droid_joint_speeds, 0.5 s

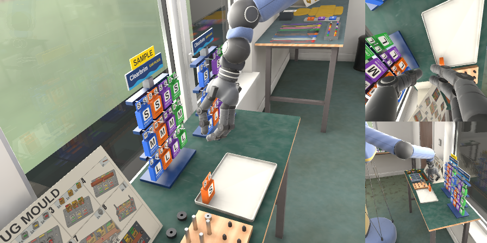R joints 78 45 -103 103 -48 -13 -24, 772 -146 190, 22 32 -92, -96 26 -14, 17, tips 0 -20 176, 15 19 178, -15 19 178. Torso joints 915. Base. Camera 324 494 692, 57 -65 -50, -80 -59 -13

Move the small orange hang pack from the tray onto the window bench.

[0.11, -0.60, -0.15, -0.38, -0.61, 0.31, -0.15, 0.89, 0.000, 0.000, 0.000, 0.000, 0.000, 0.000, 0.000, 0.000, 0.000, -0.001, 0.000, 0.000, -0.002]
